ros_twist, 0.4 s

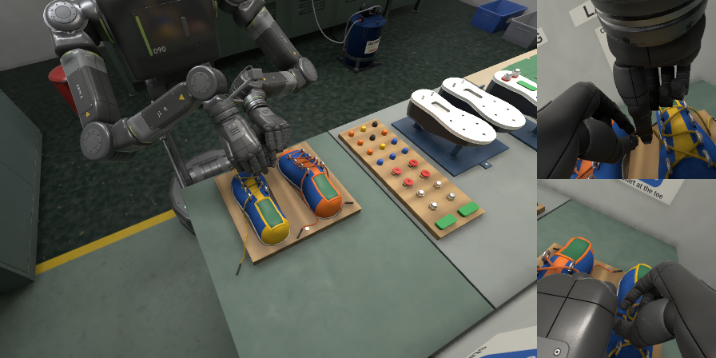R 544 65 113, 15 26 -95, 99 -9 13, 4, tips 15 33 125, 16 60 125, 7 43 74, -9 40 66, -21 39 59. L 538 92 111, 65 -21 -73, -76 -20 -62, 0, tips 15 -40 124, 16 -55 125, 7 -44 66, -10 -41 58, -22 -41 53. Base. Camera 927 -89 604, -56 24 -80, 45 89 -4

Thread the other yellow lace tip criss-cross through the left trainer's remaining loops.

right_twist: {linear: {x: 0.000, y: 0.002, z: -0.003}, angular: {x: 0.00, y: 0.00, z: 0.00}}
right_gripper: {position: 0.005}
right_thumb: {thumb_x: 0.000, thumb_y: 0.000, thumb_z: 0.000}
right_index: {index_x: 0.000, index_y: 0.000, index_z: 0.000}
right_middle: {middle_x: 0.000, middle_y: 0.000, middle_z: 0.000}
right_ring: {ring_x: 0.000, ring_y: 0.000, ring_z: 0.000}
right_little: {little_x: 0.000, little_y: 0.000, little_z: 0.000}
left_twist: {linear: {x: 0.000, y: 0.000, z: 0.000}, angular: {x: 0.00, y: 0.00, z: 0.00}}
left_gripper: {position: 0.001}
left_thumb: {thumb_x: 0.000, thumb_y: 0.000, thumb_z: 0.000}
left_index: {index_x: 0.000, index_y: 0.000, index_z: 0.000}
left_middle: {middle_x: 0.000, middle_y: 0.000, middle_z: 0.000}
left_ring: {ring_x: 0.000, ring_y: 0.000, ring_z: 0.000}
left_little: {little_x: 0.000, little_y: 0.000, little_z: 0.000}
cmd_vel: {linear: {x: 0.000, y: 0.000}, angular: {z: 0.000}}
